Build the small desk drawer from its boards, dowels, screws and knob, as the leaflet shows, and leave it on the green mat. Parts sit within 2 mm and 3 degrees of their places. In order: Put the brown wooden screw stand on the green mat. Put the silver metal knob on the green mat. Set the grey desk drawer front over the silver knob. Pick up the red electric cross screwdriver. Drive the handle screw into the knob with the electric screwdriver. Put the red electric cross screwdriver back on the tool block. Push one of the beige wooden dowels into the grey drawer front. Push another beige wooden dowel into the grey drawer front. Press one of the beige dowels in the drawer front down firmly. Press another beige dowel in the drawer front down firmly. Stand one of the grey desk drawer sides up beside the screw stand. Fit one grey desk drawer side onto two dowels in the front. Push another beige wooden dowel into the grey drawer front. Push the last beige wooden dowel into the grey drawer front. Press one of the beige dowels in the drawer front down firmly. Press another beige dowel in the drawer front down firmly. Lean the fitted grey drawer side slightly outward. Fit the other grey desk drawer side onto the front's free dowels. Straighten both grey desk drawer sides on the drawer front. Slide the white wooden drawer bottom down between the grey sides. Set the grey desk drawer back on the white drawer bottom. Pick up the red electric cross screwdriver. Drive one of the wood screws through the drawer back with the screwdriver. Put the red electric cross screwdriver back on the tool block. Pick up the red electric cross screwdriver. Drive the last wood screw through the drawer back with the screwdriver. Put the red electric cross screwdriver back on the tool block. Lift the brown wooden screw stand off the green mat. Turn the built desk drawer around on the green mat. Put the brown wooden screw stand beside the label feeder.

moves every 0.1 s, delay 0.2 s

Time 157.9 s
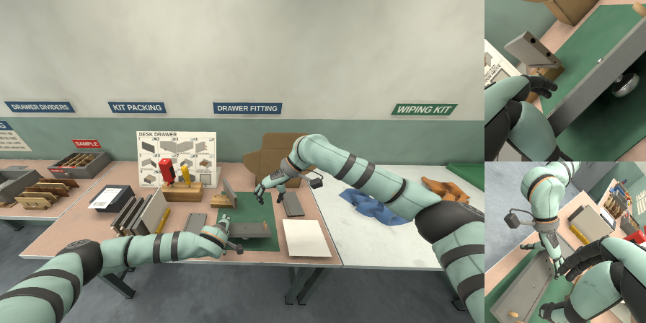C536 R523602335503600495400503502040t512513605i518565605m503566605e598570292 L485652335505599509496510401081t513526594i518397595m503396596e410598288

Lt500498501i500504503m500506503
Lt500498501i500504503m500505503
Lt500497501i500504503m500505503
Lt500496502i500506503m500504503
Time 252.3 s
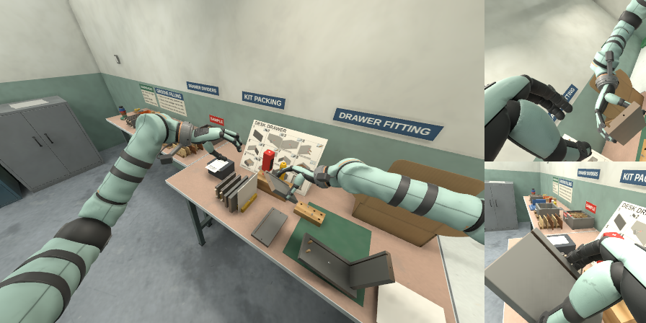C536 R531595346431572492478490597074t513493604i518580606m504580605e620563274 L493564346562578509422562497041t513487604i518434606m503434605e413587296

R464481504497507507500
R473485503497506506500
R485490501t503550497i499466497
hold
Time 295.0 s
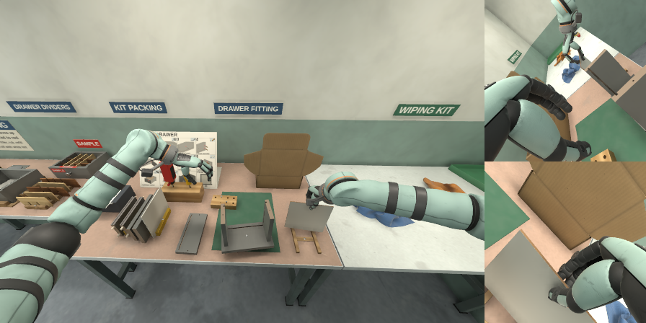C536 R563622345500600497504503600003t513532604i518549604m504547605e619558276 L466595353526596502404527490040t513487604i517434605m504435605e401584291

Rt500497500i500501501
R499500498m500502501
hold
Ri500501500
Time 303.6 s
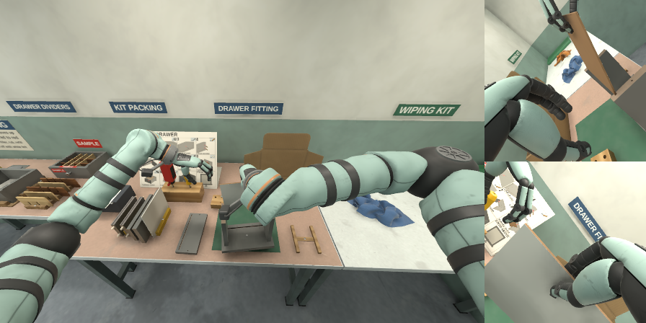C536 R504583333500593536482464592000t513536604i518545605m503544606e583546301 L466595353527596502404527490040t513487604i517434605m504435605e401584291

R500497513489500499500
R500498513489500499500
R500499512490499500500
R500499507494499500500
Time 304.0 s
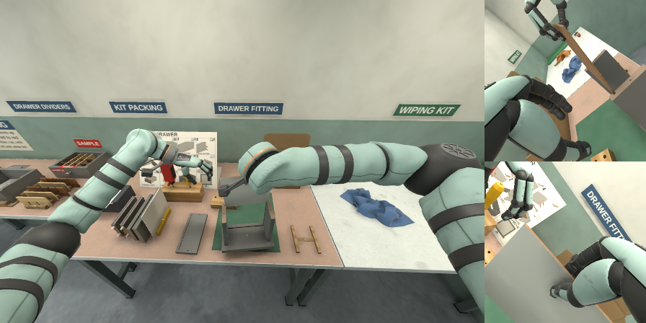C536 R503583338502598521482480596000t513536604i518545605m503544605e582544301 L466595353527596502404527490040t513487604i517434605m504435605e401584291

R501499502
R501499499
hold
hold
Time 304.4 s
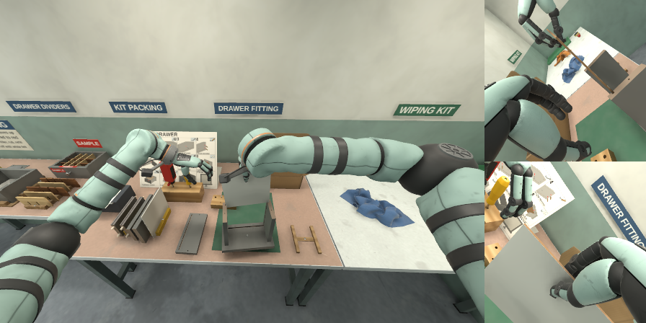C536 R503583341502599513481488597000t513536604i518545605m503544605e581544301 L466595352527596502404527490040t513487604i517434605m504435605e401584291

hold
R499497499
R498496499499501500500
R497497498
R497497498
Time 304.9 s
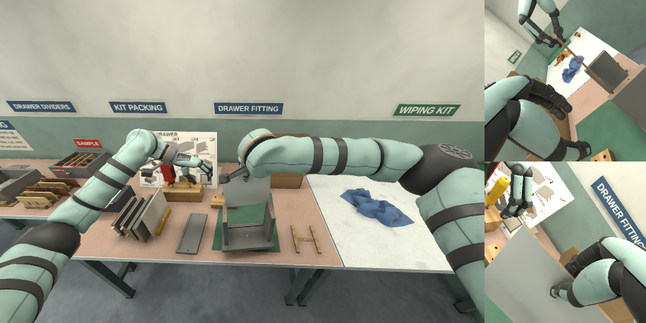C536 R503583341502599513481488597000t513536604i518545605m503544605e581544302 L466595353527596502404527490040t513487604i517434605m504435605e401584291

R497497499499500500500
R498497499m502481486
R499498498
hold
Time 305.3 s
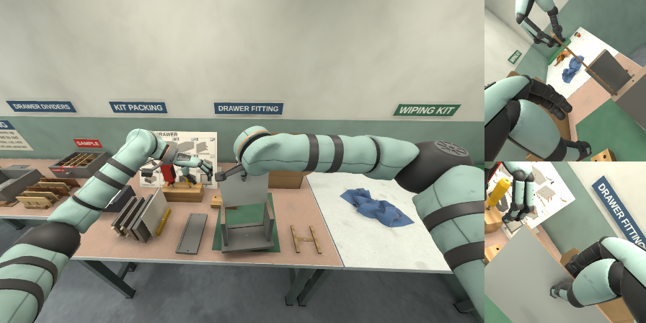C536 R501582341503599511482489598000t513536604i518545605m503544605e579543302 L466595352527596502404527490040t513487604i517434605m504435605e401584291

hold
hold
R501498499500499500500
hold
R501499499500500501500
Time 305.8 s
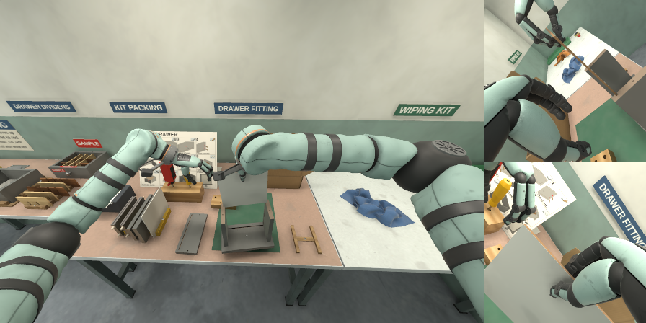C536 R501582341503599511481490598000t513536604i518545605m503544605e579543302 L466595352527596502404527490040t513487604i517434605m504435605e401584291

R502499499
R503500498500500502500
R503500498
R503500499500500502500
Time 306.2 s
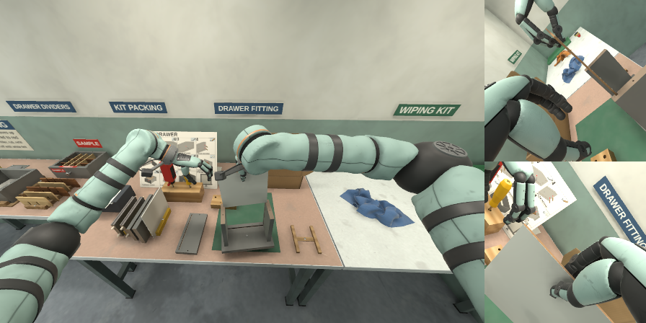C536 R501582341502599511481490598000t513536604i518545605m503544605e579544302 L466595352527596502404527490040t513487604i517434605m504435605e401584291

R503501499500500502500
R503502499
R502501499500500501500
hold
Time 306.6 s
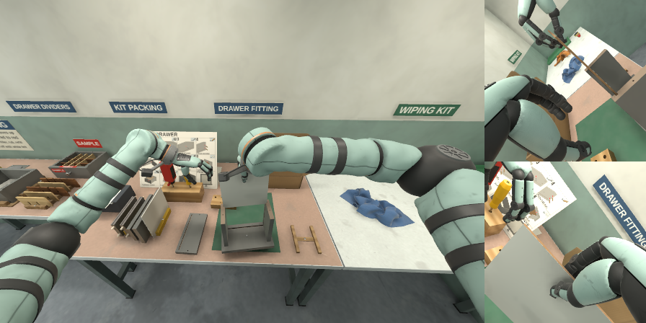C536 R502583341499599511481489598000t513536604i518545605m503544605e581545302 L466595352527596502404527490040t513487604i517434605m504435605e401584291

hold
R500503498
R500508498
R501514499
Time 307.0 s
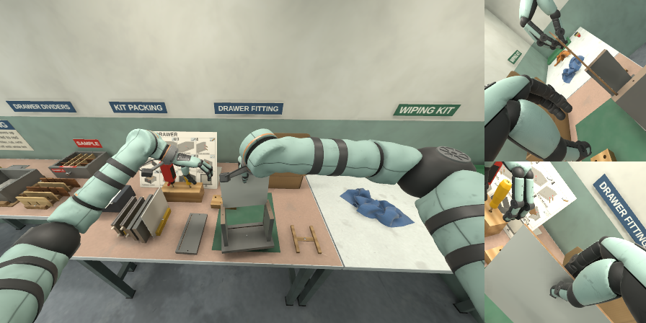C536 R502584341498599511481489598000t513536604i518545605m503544605e582546301 L466595352527596502404527490040t513487604i517434605m504435605e401584291

R501520499
R501526499
R502530499
R502531499
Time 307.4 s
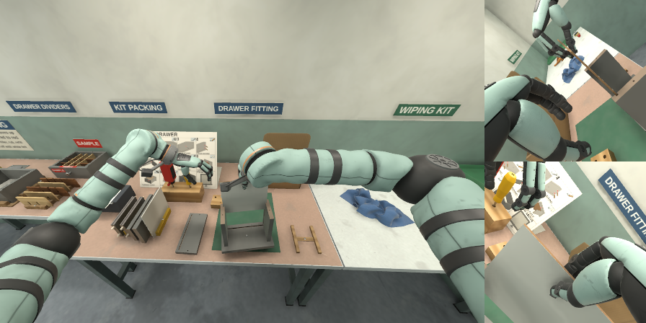C536 R502592341498599511481489598000t513536604i518545605m503544605e582550302 L466595353527596502404527490040t513487604i517434605m504435605e401584291

R501532498
R501528498e499517499
R501524499
R501519499
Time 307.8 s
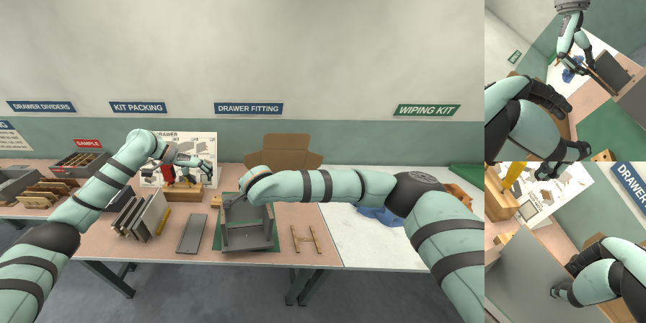C536 R502607341498599510481489598000t513536604i518545605m503544605e582560302 L466595352527596502404527490040t513487604i517434605m504435605e401584291

R501515499
R501510498
R501506498
R501503499
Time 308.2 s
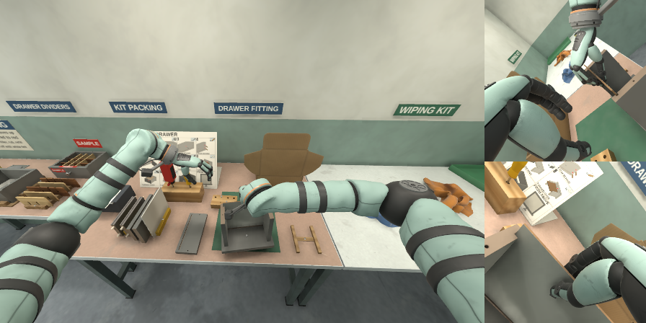C536 R503615341498599511481489598000t513536604i518545605m503544605e582565301 L466595352527596502404527490040t513487604i517434605m504435605e401584291

R501501499
R500500499
hold
hold
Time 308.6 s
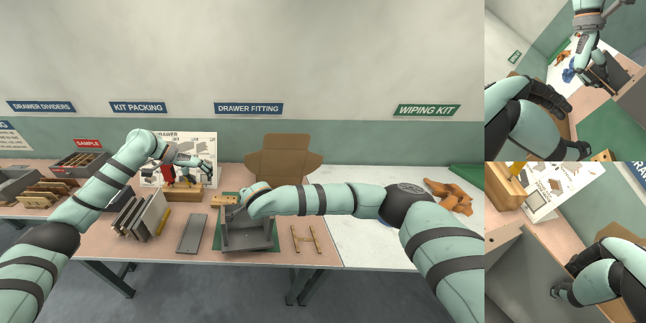C536 R503617341498599511481489598000t513536604i518545605m503544605e582567301 L466595352527596502404527490040t513487604i517434605m504435605e401584291

hold
R501500499
R501501499
hold
R501500498
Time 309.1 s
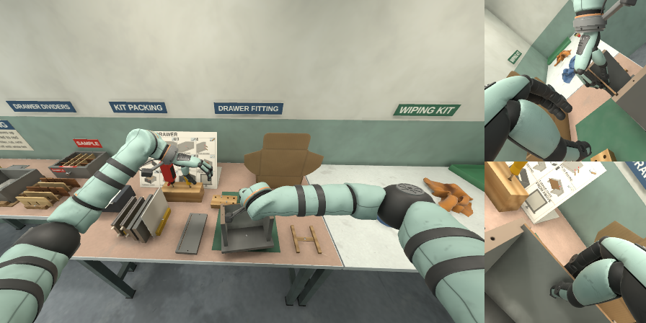C536 R503618341498599511481489598000t513536604i518545605m503544605e582567301 L466595352527596502404527490040t513487604i517434605m504435605e401584291

hold
hold
R501498499t504539473i498472482
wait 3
R501499499t503535478i499476485m501483489 L498509497500501502500t500501500i500499500m500498500
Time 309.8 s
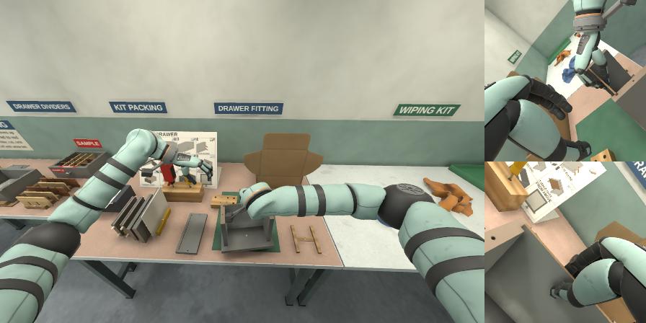C536 R503618341498599511481489598000t512536604i517545605m503544605e582567301 L466595353527596502404527490040t513487604i517434605m504435605e401584291

R501500499t500516493i500489495m501493496 L494521496500502504500t500507500i500493500m500493500
Rt500499500i500501500m499500500 L491532496500503505500t500513500i500488500m500487500
Rt500499500m499501500 L489540495500504506500t500517500i500484500m500484500
Rt500499500i499501500m500501500 L488543495500504507500t500518499i500484500m500483500
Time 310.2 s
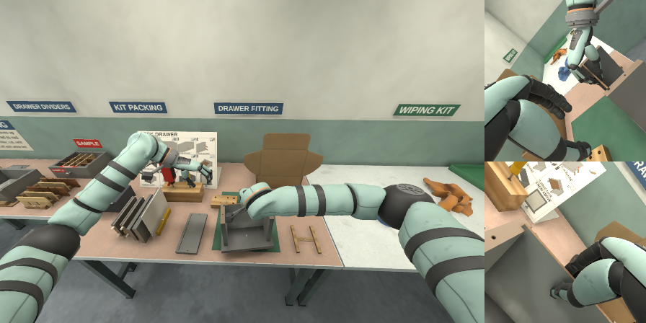C536 R503618341498599511481489598000t512535604i518545605m504544605e582567301 L464600352524597502403524492044t513489604i517432605m504432605e401586290

R500498499t500499500i499502500m500502500 L488543495500504507500t500517496i500483496m500483497
R501487498t500496500i500504500m500504500 L488544494500505508500t500512495m500487496
R503476499500500502500t500489499i500510499m500510499 L488544494500505508500i500493497m500493497
R508473501498501508500t500488500i500510500m500511500 L488542494500504507500t500503498
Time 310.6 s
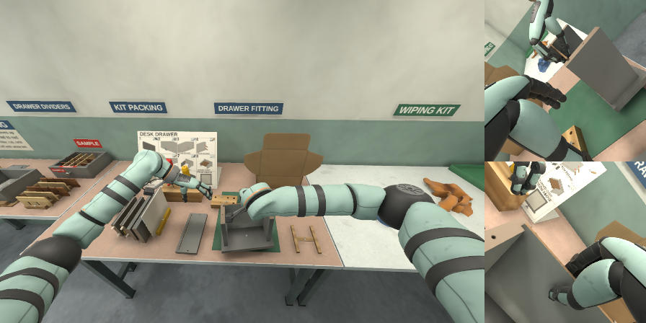C536 R503618341498599511481489598002t513533605i517548606m503546606e582567301 L459619350515599500401515498081t513510603i517412604m504412605e401592287

R512475502496503514500t500491500i500507500 L488541494501504507500t501502499
R515479502495503516500t500496500 L491533495501503506500t502501500
R517484503495503517500 L494523497500502504500
R516486503495503517500 L497511498t501500500
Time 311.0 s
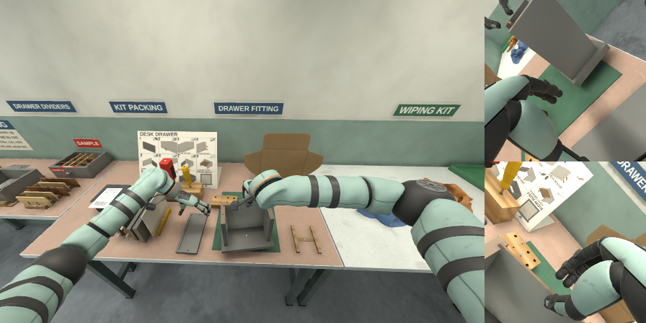C536 R505608341487599508485490598023t512522604i517557605m503557605e588563299 L453639348504600500400504505081t513517600i518405601m504405602e404597284

R515488503495503517500 Lt498499500
R515489503496503517500 L500498499501500501500
R515489503496503517500 L501498499
R515489502495503517500
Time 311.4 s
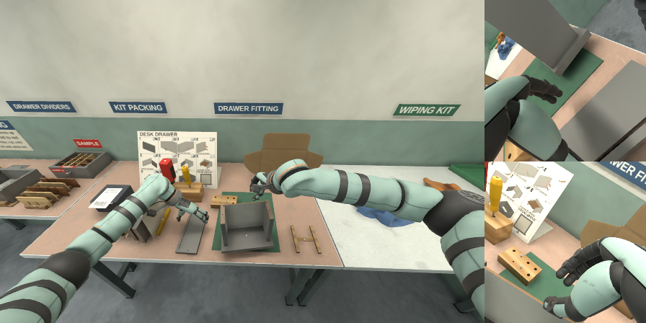C536 R511602343463593502491495599025t513521604i517558605m503558605e600565293 L450646347501600500400501507081t514517600i518405601m504405602e404599283

R515489502495504517500
R514489503495503517500
R514489503496503517500
R514490503496503517500
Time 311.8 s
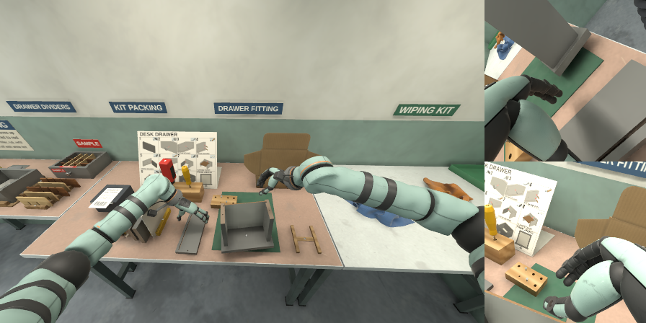C536 R517597345440580498497500600025t513521604i517558605m503558605e609567285 L450646348500600500400500507081t513516600i518405601m504405602e404599283

R514490502495503516500
R514489502495503516500
R513489502495503517500
R514490503495503517500
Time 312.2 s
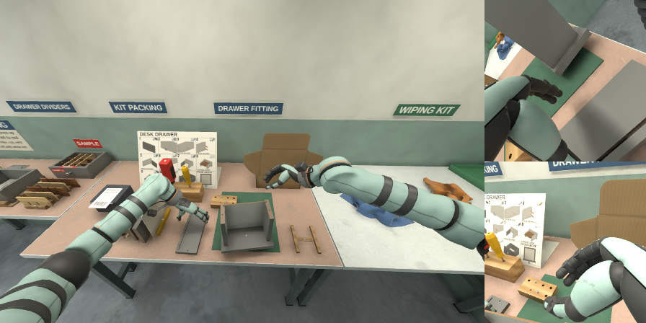C536 R522592346422562496501507600025t513521604i517558605m503558605e615569279 L450646348500600500400500507081t513516600i518405601m504405602e404599283

R513491502496503517500
R513490502496504517500
R513490502495504517500
R512490502495503517500
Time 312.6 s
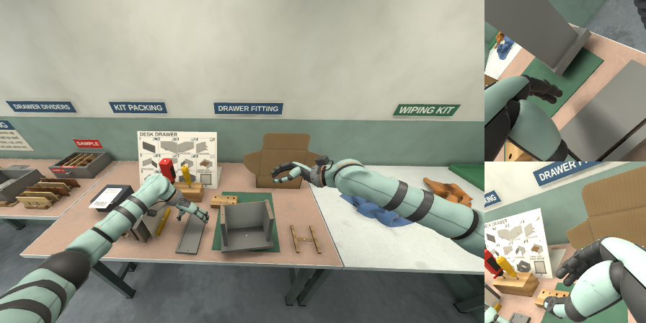C536 R528587348408539497502515599025t513521604i517558605m503558605e619571273 L450646348500600500400500507081t513516600i518405601m504405602e404599283

R512490502496503516500
R509491501497502513500
R506493500498502510500
R503496500
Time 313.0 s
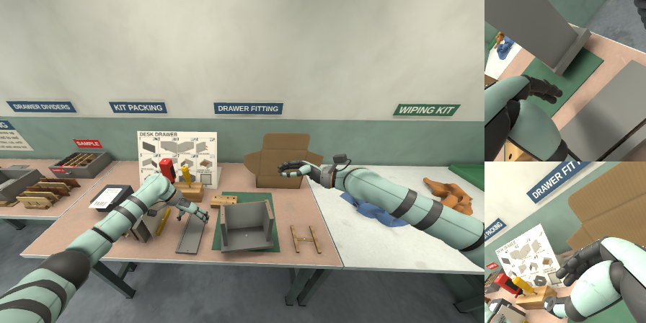C536 R534583349401515500503523597025t513521604i517558605m503558605e621576268 L450646348500600500400500507081t513516600i518405601m504405602e404599283

hold
hold
hold
hold
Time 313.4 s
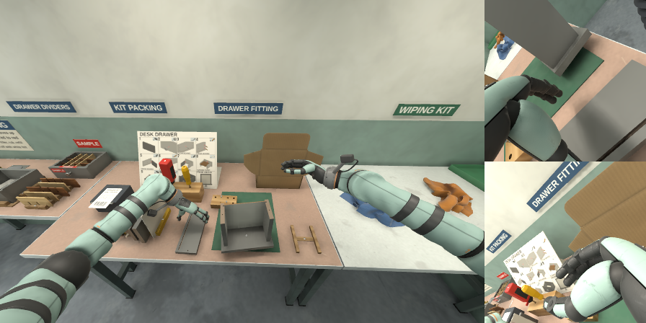C536 R535581350400506501503524597025t513521604i517558605m503558605e621580266 L450646348500600500400500507081t513516600i518405601m504405602e404599283

R499499498
R498499498e500498502
Re500498502
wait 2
L499505499
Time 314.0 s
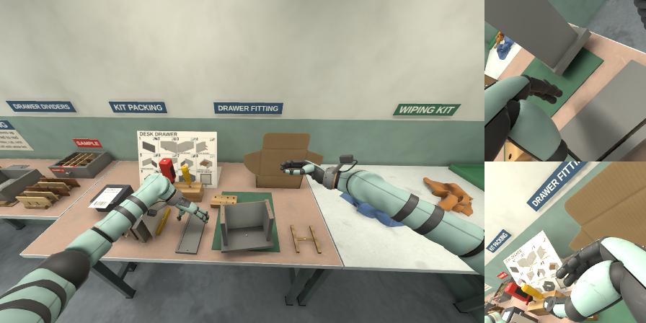C536 R535581350400506501503525597025t513521604i517558605m503558605e621579267 L450646348500600500400500507081t513516600i518405601m504405602e404599283

L499512499
L500518499
L500522498
L500518498
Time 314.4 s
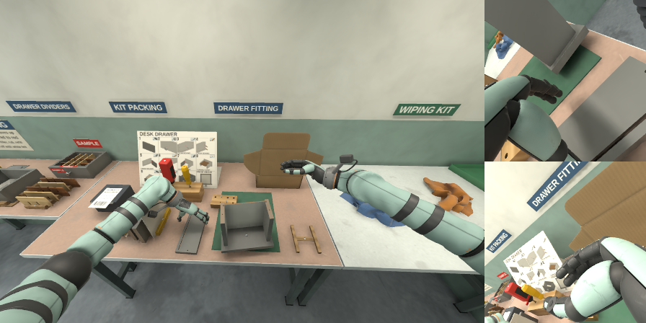C536 R535581350400506501503525597025t513521604i517558605m503558605e621579267 L450648348500600500400500507081t513516600i518405601m504405602e405600283

L499510499
L500503499500500500500
hold
hold
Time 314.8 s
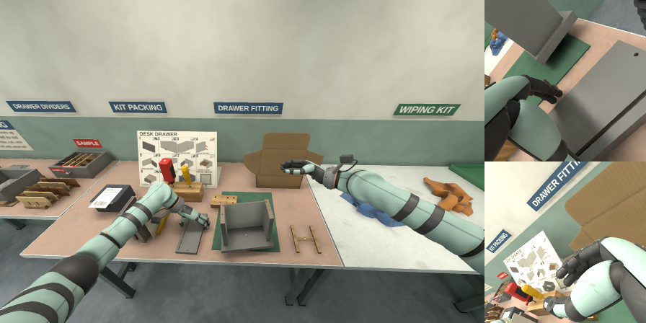C536 R535581350400506501503525597025t513521604i517558605m503558605e621579267 L450656347500600500400500507081t513516600i518405601m504405602e408603283

L500499500t500498501i500505502m500503501
Lt500496502i500507503m500505502
L500498500t500496503m500505503
Lt500496502i500504502m500504502
Lt500495502m500505501
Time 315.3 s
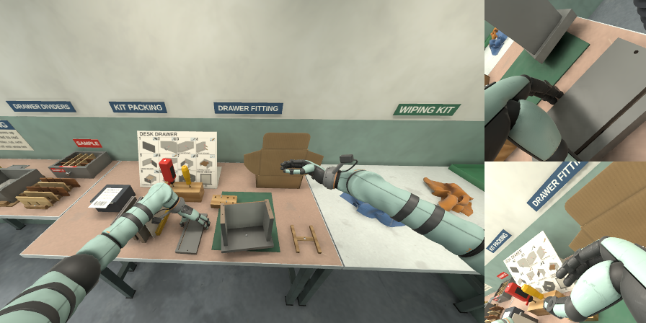C536 R535581350400506501503525597025t513521604i517558605m503558605e621579267 L450657348500600500400500507081t512515601i517409603m504407603e408603283

Lt500494502i500502501m500506501
Li500504501
Li500506501
Lt500503499i501500500m500506500
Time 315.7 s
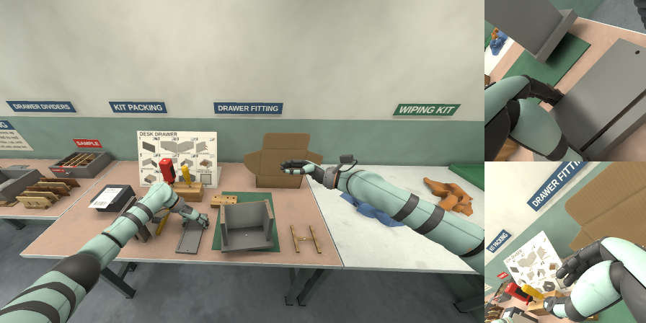C536 R535581350400506501503525597025t513521604i517558605m503558605e621579267 L450657348500600500400500507081t512509604i517413605m504410605e408603283

Li500498500
Lm500506501
Lm500507501
hold
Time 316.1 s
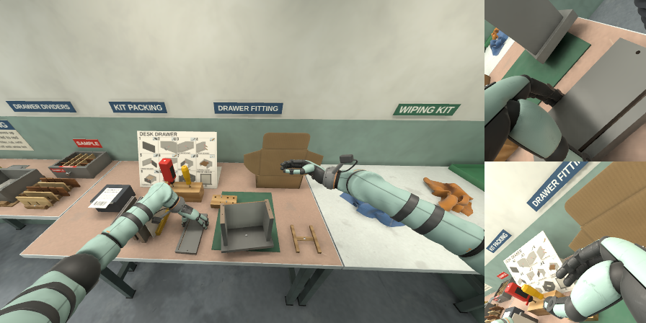C536 R535581350400506501503525597025t513521604i517558605m503558605e621579267 L450657348500600500400500507081t512510603i518413605m504414604e408603283

hold
Lm500505500
Lm500505500
Lm500506500
Lt500491502i500504501m500504500
Lt501470504i500517503m500510500
Lt502452500i499529502m500516500
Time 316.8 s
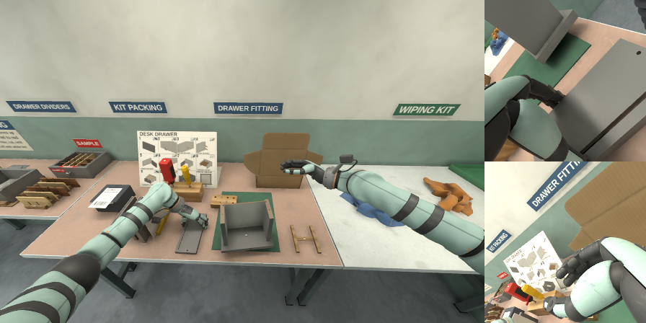C536 R535581350400506501503525597025t513521604i517558605m503558605e621579267 L450656348500600500400500507081t512511603i517415605m504419605e408603283

Lt502448497i499532501m500518499
hold
R497499500498499501500t500494500i501506500m501505500 L499495499i500529500
R493500501497496503500t500488500i501511500m501511500 L500484499501500499500
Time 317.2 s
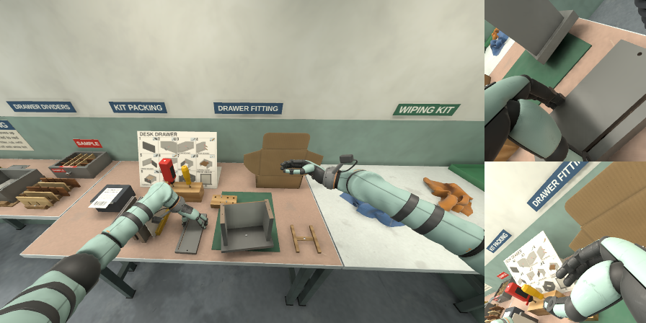C536 R535581350400506501503524597025t513521604i517558605m503558605e621579267 L450656348500600500400500507076t512508604i517419607m504421605e408603283

R488501501495493505500t500484500i500515500m500516500 L505470499503502496500
R484503501493491507500t500482500i500517500m500517500 L511458498506504493500
R483503501492490508500t500482500i500518500m500518500 L516453498509506490500
R482503501492490508500t500482498i500517498m500518499 L518453499510507488500
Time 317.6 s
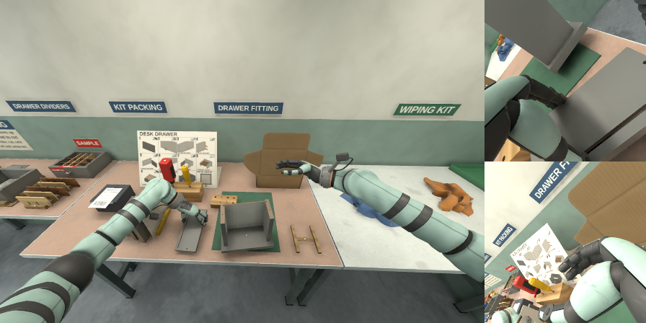C536 R531581350400500493494531595050t512508604i518571606m504571606e618583268 L452647348504600503400504509076t512509604i518420607m504421605e406601282

R482503502493490508500t500484495i500514495m500516496 L518453499509507487500
R482504502492490508500 L519454499509507487500
R482504502492490508500t500495497i500505497 L519455499510507487500t504448497
R482504502492490508500 L519454499510506487500e507499505
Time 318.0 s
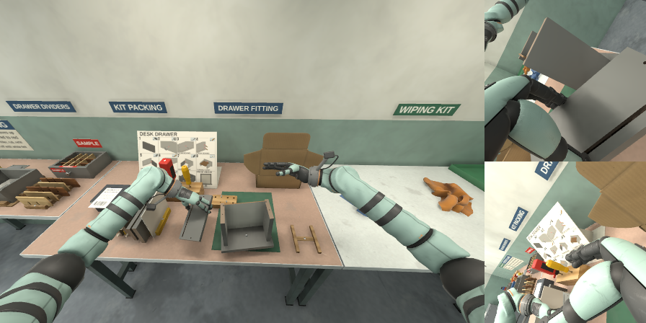C536 R524583351403486478474540588080t513487602i518591603m503593604e609591275 L461627348522596516404519521076t511509604i518420607m504421605e402599282

R484502501493491507500t501499500e475509512 L519455499510506488500
R488501499495493505500t502499500e478509509 L519457499510507488500
R492501499497495503500t501500500 L519460499510507487500
Rt499500500i500503498 L519464499510507487500t505447496i498527500
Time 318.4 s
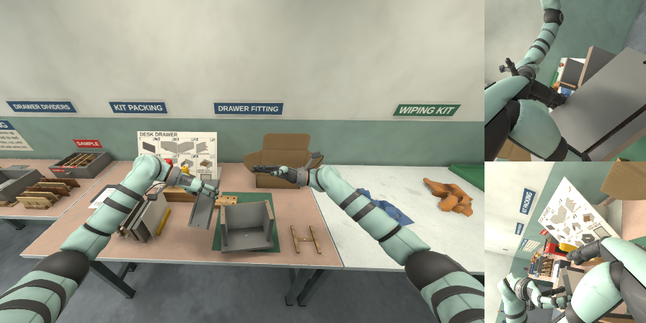C536 R517585352410472467457545578080t513484600i518592603m503596602e599596280 L470608348542587528411532534076t511509604i518420607m504421605e404599283

Ri500503498 L519470499510507488500
Ri500503498 L520473499510507488500
Ri500503498 L519475499510506487500
Ri500503498 L519476499510506487500
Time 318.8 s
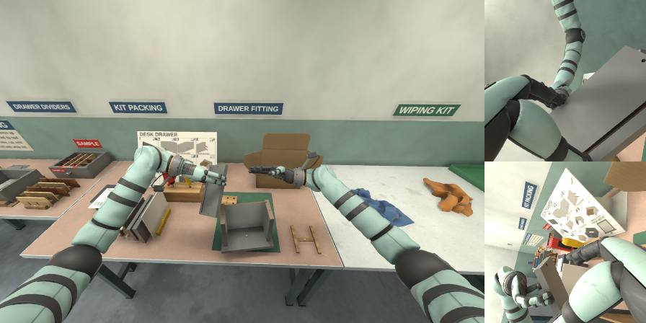C536 R515585352411470465454546576080t513484600i518592603m503596602e595597281 L479593349560572534423541549076t513509604i517420607m503422605e409599286

Ri500504498 L519477500510507488500
L519477500510507488500
L519476499510506488500
L520476499510506487500
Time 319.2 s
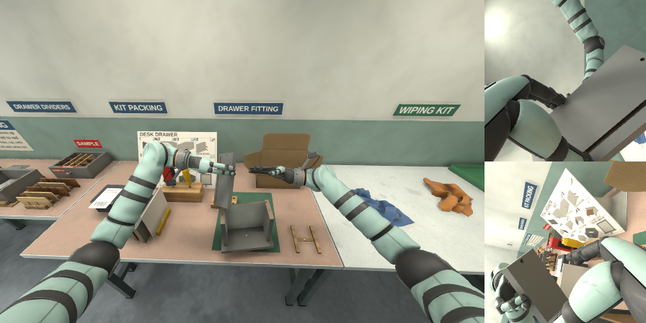C536 R515585352411470465454546576080t513483600i517592603m503596602e595597281 L488582349576553537437546563076t513509604i517420607m503422605e417600289

L518479499509506489500
L513484499507505492500t502448496
L508489499505503494500
hold
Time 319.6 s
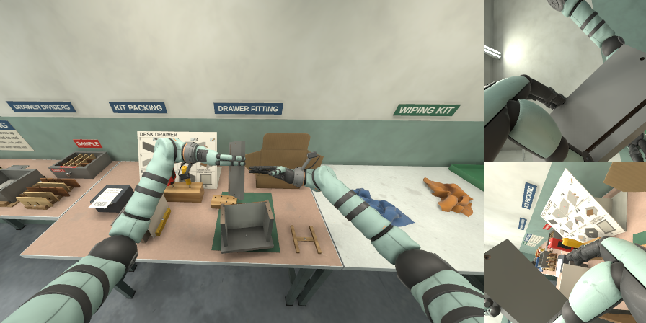C536 R515585352411470465454546576080t513483600i517592603m503596602e595597281 L496573349587534535452546574076t513509604i517420607m503422605e426600293

hold
hold
hold
R491495496501499498500 L500498499
R481491493502498496500
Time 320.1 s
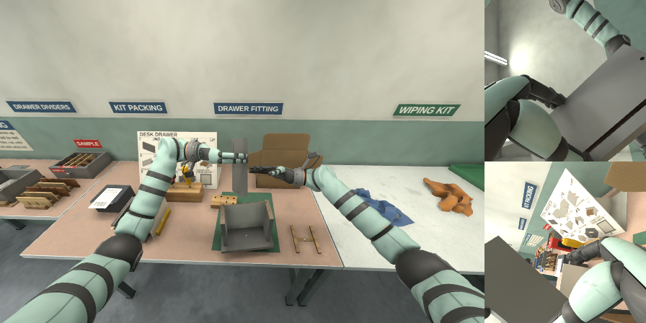C536 R515585352411470465454546576080t513483600i517592603m503596602e595597281 L498571349589530535455546576076t513509604i517420607m503422605e428600293

R472488489501498496500
R467488486501498497500 Lt501448496i499527500
R473491488
R484494492
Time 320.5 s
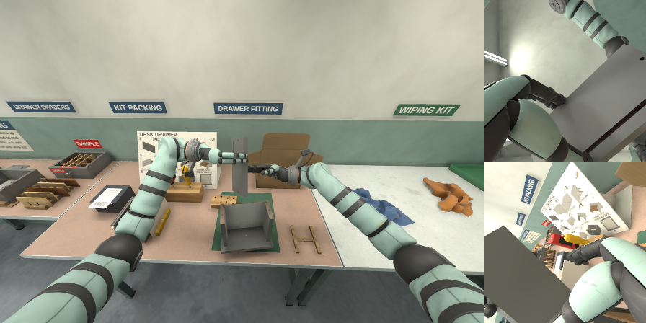C536 R508583349411474462454547576080t513483600i517592603m503596602e594595284 L498571350589530535455546576076t513509604i517420607m503422605e428600293

R493496495
hold
hold
R500498499
